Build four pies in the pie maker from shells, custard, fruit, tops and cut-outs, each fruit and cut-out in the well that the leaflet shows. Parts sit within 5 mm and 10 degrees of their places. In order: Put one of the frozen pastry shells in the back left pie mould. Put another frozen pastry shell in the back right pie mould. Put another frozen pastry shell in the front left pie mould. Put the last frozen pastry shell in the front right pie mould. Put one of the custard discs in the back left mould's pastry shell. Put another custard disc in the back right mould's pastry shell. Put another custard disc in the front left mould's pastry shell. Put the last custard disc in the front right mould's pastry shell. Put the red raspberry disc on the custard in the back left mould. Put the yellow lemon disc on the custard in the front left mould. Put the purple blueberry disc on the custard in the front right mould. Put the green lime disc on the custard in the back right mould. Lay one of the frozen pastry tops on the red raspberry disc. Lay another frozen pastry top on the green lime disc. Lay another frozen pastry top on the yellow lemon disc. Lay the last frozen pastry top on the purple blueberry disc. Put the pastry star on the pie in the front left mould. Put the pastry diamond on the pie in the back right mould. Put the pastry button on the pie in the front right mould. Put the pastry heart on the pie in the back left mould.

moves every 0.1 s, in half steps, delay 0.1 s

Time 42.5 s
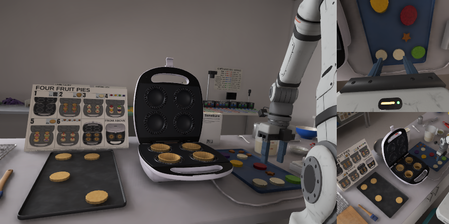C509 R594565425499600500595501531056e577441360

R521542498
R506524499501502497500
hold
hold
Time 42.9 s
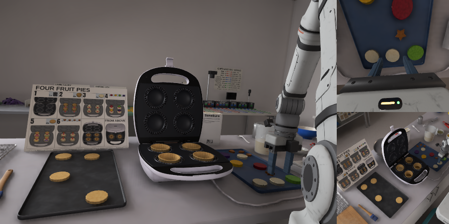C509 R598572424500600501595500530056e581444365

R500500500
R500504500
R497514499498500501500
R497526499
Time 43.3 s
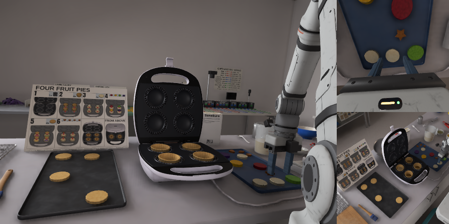C509 R598573424500600501595499530056e581444365

R500530500
R500528500
R499520498
R500514500
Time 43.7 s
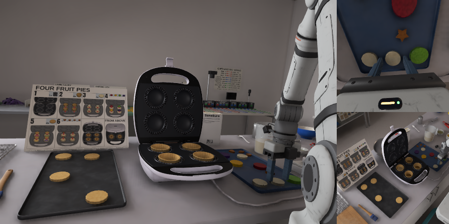C509 R598579424500600500595500530056e582447369

hold
hold
hold
R500500500500500500486
hold
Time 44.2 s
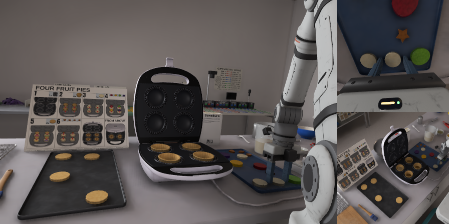C509 R598580424500600500595500530056e583447371

hold
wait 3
R499500498500500500496
hold
R500500500
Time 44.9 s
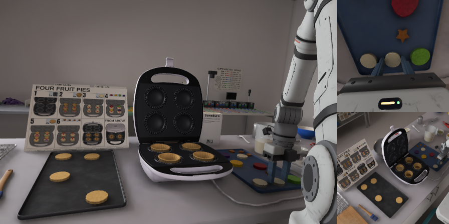C509 R598580424500600500595500530045e583447371

hold
hold
R500480500
R496460502
R482436509
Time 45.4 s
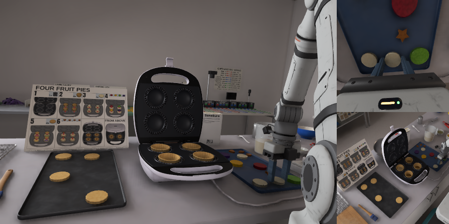C509 R598578424500600500595500530045e582447370

R464424517
R439428530
R417442540498498501500
R401462548
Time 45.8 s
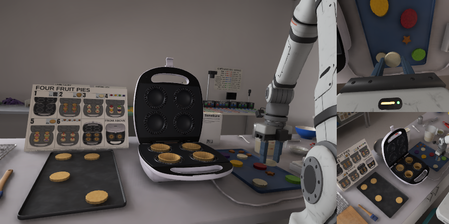C509 R588563428501600500595500530045e577442362

R392478553
R391490554
R390494552
R390496552
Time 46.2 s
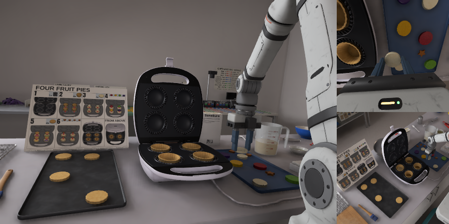C509 R566559439501600499595500531045e568443365

R388496553
R391498554
R394500552501498502500
R405502546
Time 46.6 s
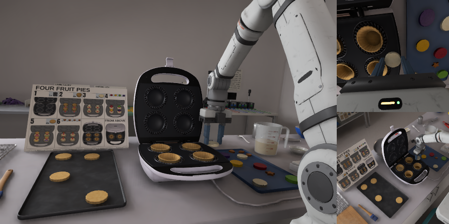C509 R543558450501600499595500531045e559448373

R421504538
R446510527
R467514515
R486510508
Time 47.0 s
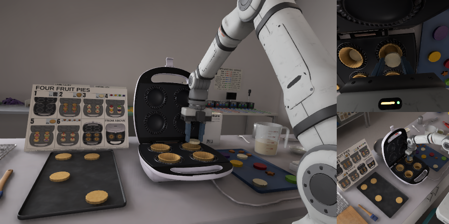C509 R528559457500600499595500531045e551454380

hold
hold
hold
hold
R501506497
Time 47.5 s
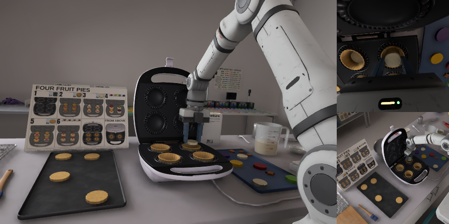C509 R527560457500600500595500531045e550455381

R501514497
R499516498
R500512500502500499511
hold
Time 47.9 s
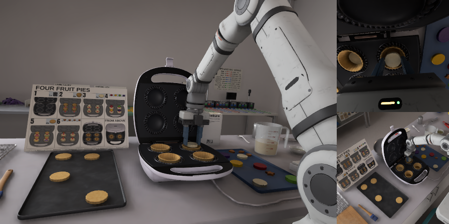C509 R527563457500600500595500531045e550456382

hold
R500500500
hold
hold
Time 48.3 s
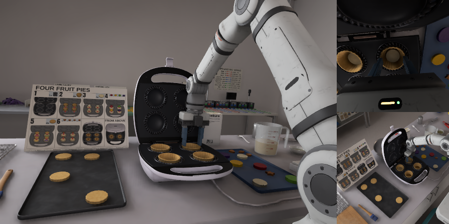C509 R527563457500600500595499531056e550456382

hold
R505482502499500503500
R517466507
R545466517500504500500
R575482530500506500500
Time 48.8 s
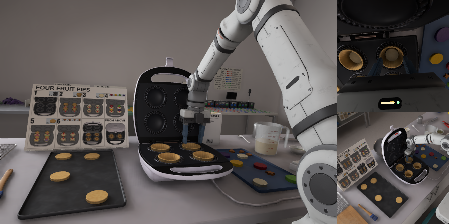C509 R528560458499600500595501531056e551455381

R601502544500510500500
R617518549500512500500
R621528549500514500500
R623532548500514500500
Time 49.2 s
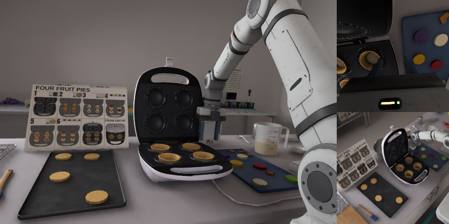C509 R547559466499600500597501525056e559457385

R621534549499514498500
R619534548499514498500
R608534544502512499500
R594532536502510499500
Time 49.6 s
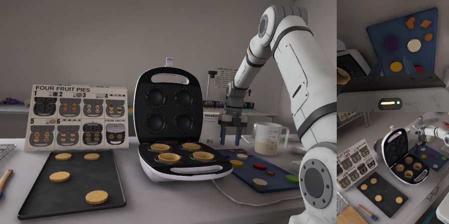C509 R572566476499600499599501515056e571465395

R565530524502508499500
R537526514
R515516508
hold
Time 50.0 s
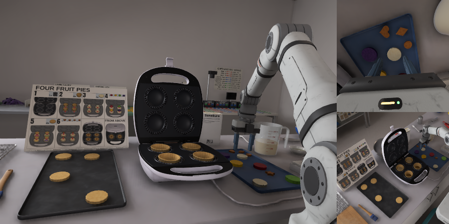C509 R587572482499600500600501509056e578473400

R500500500
hold
R500502500
R498510501499500498500
R498520501
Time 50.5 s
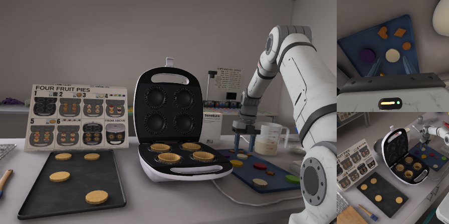C509 R588573483499600500600501509056e578473401

R498526501
R500524500
R500518500
R500512500
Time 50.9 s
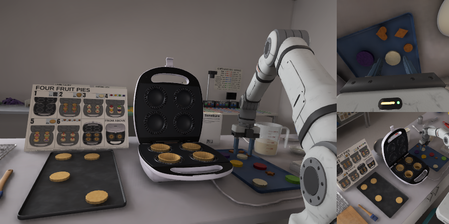C509 R588578483500600500600500509056e578476402

hold
hold
R500498500502500499486
hold
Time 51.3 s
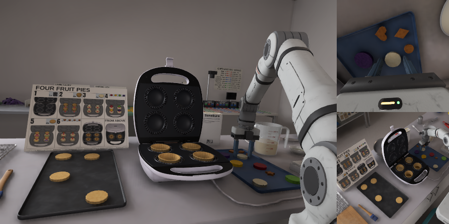C509 R588580483500600499600500509056e578476403

R500500500500500500500
hold
hold
hold
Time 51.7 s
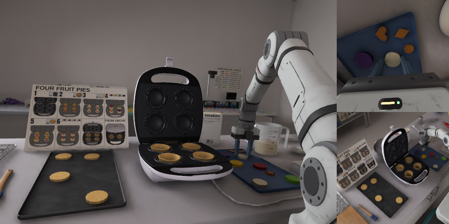C509 R587579483500600500600500509045e578476403

R499478498500500500496
R495454496
R479428486
R460420472
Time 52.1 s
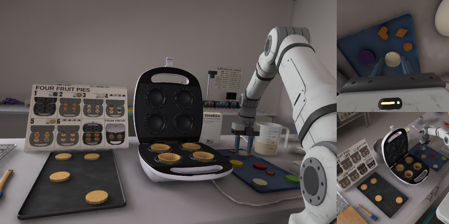C509 R587573482500600500600500509045e578474401

R433426452
R411444436
R397466426
R393484423498498501500
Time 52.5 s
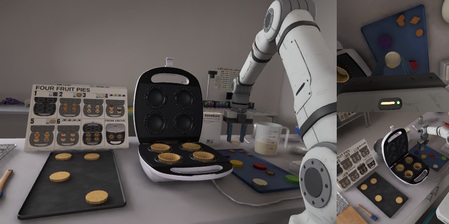C509 R572560471501600501600499509045e571461390

R392492422
R392494422
R392494422
R392496422
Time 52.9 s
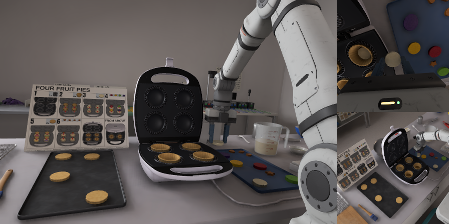C509 R550558455501600500599499510045e561451379

R390496422
R390496421499498503500
R390496422
R393496423
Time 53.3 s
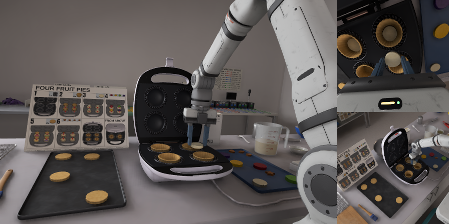C509 R527557438500600500599500511045e553446368

R401500430
R416504441
R441510457
R463514474
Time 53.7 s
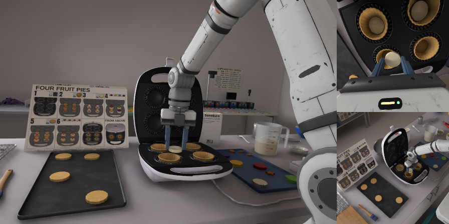C509 R508558424500600501599500511045e546444361

R484510488
R496504497
hold
R501500502
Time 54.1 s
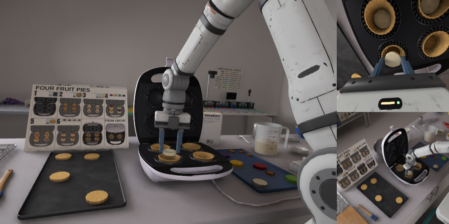C509 R505560422500600500599500511045e544444360

hold
hold
R501508502499500498500
R501516502
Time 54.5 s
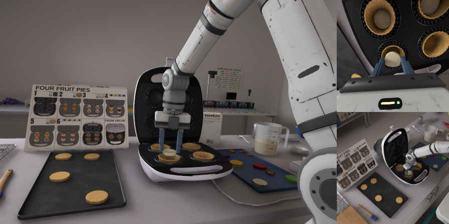C509 R505560422500600500599500511045e544444360

R501518502
R500512500500500500511
R500506500
hold
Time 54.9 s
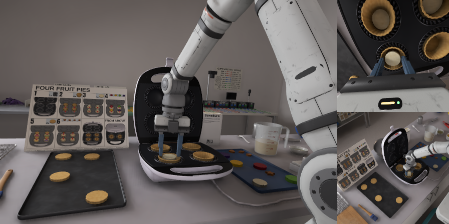C509 R505563422500600500599500511053e543445362

hold
hold
hold
R511486499
R526474497
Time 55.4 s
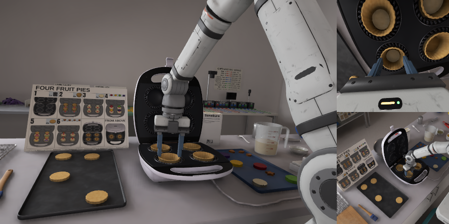C509 R505563423500600500599500511056e542445362

R562474497500506500500
R593484496500512500500
R615492495500518500500
R626498494500524500500
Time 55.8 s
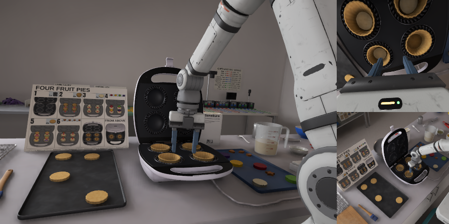C509 R520559422500600500600500505056e549442358

R630502494500530500500
R630504494502530499500
R630504494501530497500
R630506494499530498500
